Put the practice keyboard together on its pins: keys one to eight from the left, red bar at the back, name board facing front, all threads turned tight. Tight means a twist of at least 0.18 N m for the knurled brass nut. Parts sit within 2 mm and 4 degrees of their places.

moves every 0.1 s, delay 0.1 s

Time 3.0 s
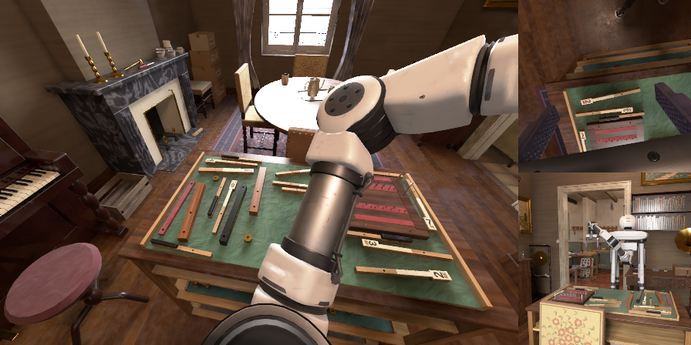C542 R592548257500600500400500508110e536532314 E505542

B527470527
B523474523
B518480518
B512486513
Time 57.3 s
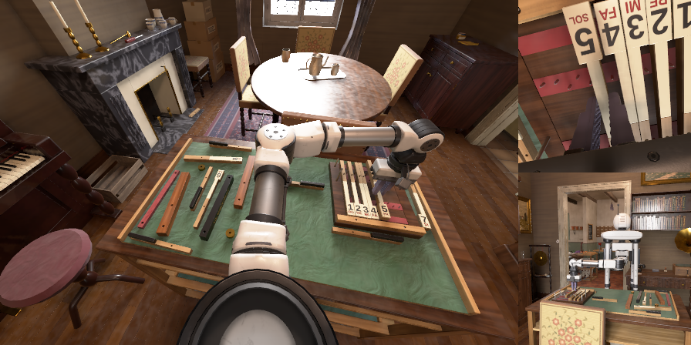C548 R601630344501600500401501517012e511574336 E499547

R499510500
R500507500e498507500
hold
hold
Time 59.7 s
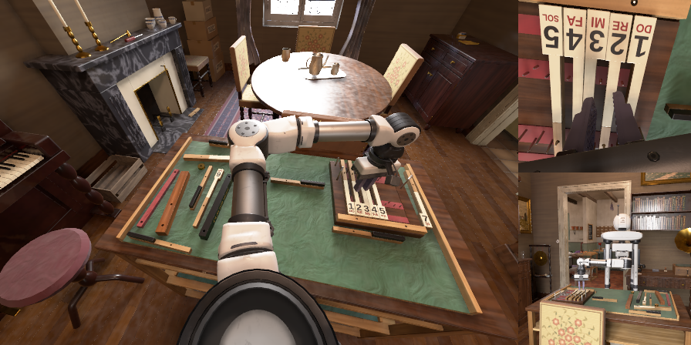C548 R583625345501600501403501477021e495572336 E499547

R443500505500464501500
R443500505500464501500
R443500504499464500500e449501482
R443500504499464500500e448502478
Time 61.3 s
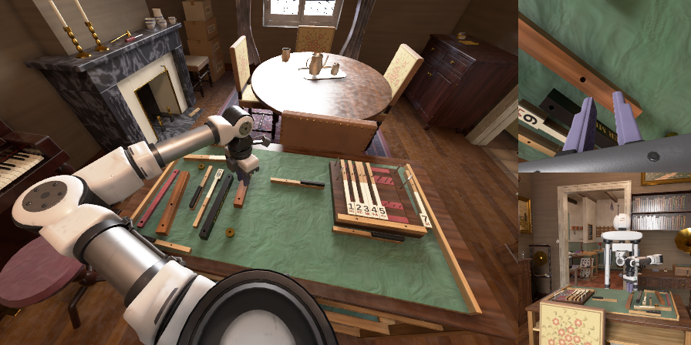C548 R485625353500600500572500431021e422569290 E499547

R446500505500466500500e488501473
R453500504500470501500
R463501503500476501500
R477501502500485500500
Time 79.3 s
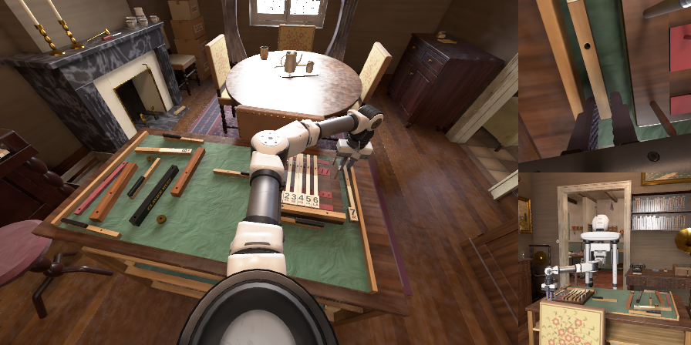C548 R587639380501600500401501513015e507579336 E499547

R500500500500500500485
hold
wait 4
R500500500500501500500
R500499500
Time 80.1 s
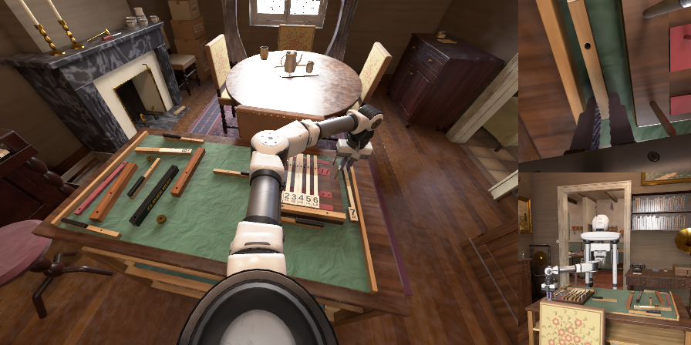C548 R587639380501600500401501513011e507579336 E499547

R499498500500502500500
R498499500500503500500
R497500500500504500500
R498501500
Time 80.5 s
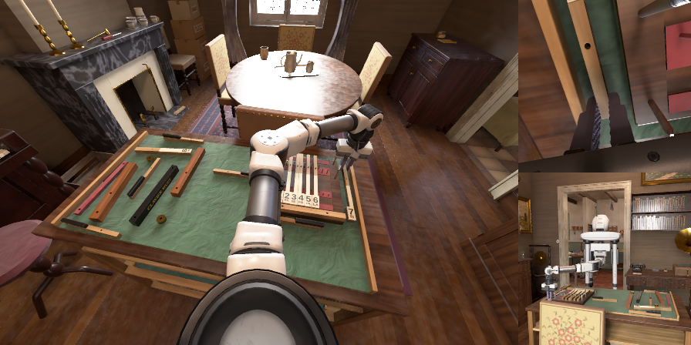C548 R586639381501600500401501516011e507579336 E499547

R499501500500501500510
R500501500500500500506
hold
hold
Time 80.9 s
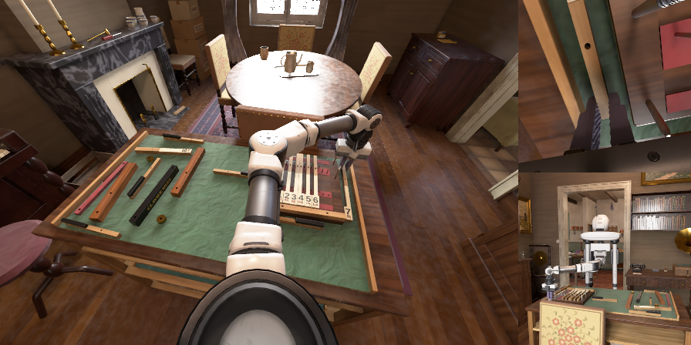C548 R586639381501600500402501519017e506579337 E499547

hold
hold
hold
hold
R500494500
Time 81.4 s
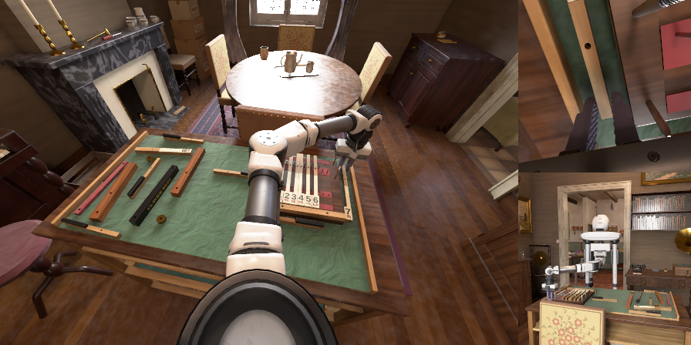C548 R586639381501600500402501519017e506579337 E499547

R500486499500500500508
R499473495
R497465488
R494471475
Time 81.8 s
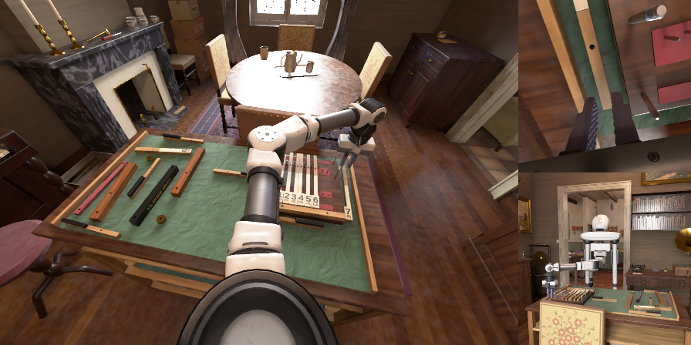C548 R586631379501600500402501518023e506576336 E499547

R492484462
R490494450
R489498445e475502499
R490500449e480504499
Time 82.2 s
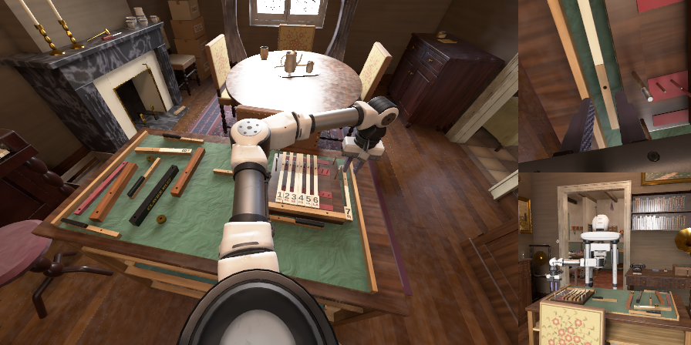C548 R582624361501600501402501519025e496571336 E499547

R491501459e484500498
R495501474e492500499
R497501486e498502500
Re499499500
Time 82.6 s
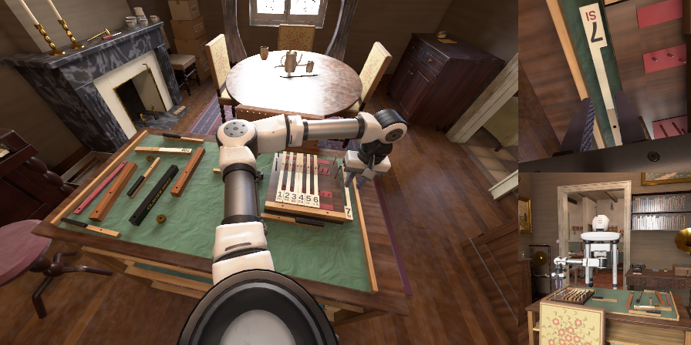C548 R579624347501600501402501519025e489572336 E499547

hold
hold
hold
R500502500499500500493
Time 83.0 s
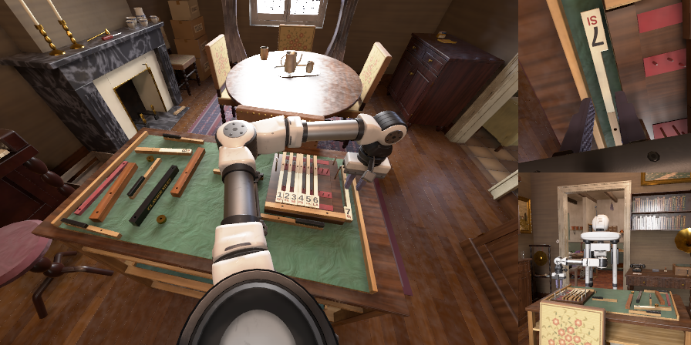C548 R579625346501600501402501519025e489572336 E499547

R500506500
R500511500500500500500
R500514500
R500516500
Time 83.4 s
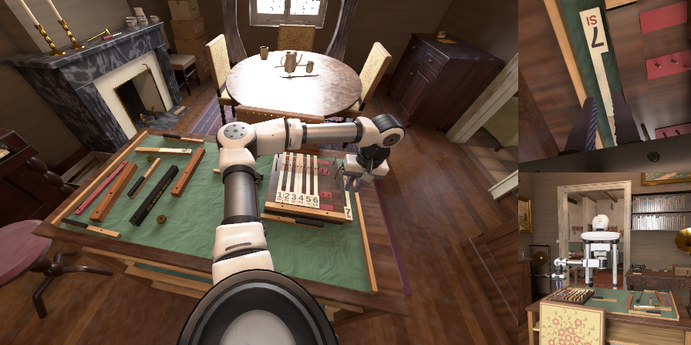C548 R579628346501600500402501519018e489573336 E499547

R500517500
R500516500
R500513500
R500510500
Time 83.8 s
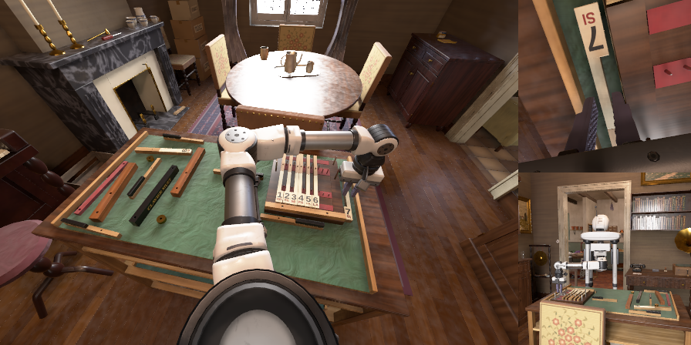C548 R579635346501600500402501518018e489576336 E499547

R500507500
R500505500
R500503500
hold
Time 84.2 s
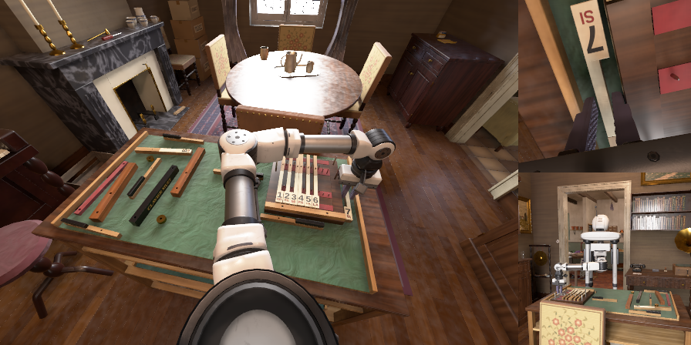C548 R579638346501600500402501518018e489578336 E499547

hold
hold
R500500500500500500482
hold
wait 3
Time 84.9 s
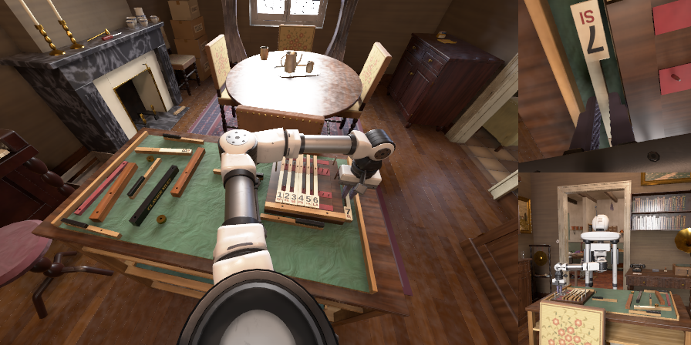C548 R579638346501600500402501518012e488578336 E499547

hold
R500496500
R500488500
R500473500
R500454500
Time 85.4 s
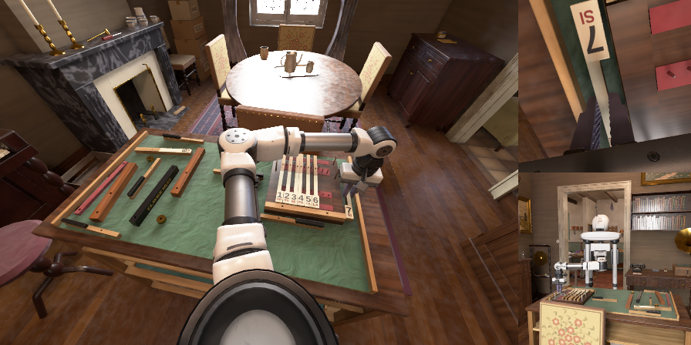C548 R579634346501600500402501519012e488577336 E499547

R498446501
R494452502
R485468505
R473485508500499500500
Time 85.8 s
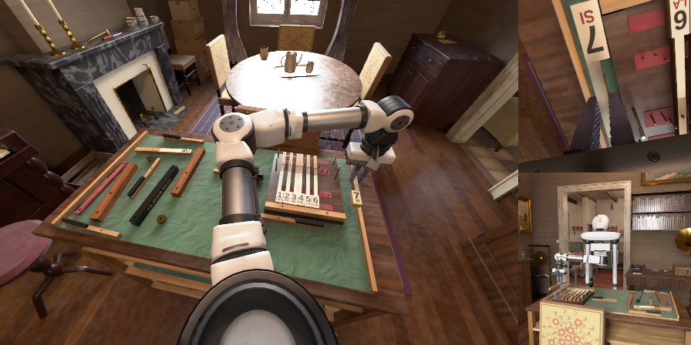C548 R577614347501600500402501519012e488567335 E499547

R464497510
R461502511
R468511509499499501500e471510493
R479523505e481516496
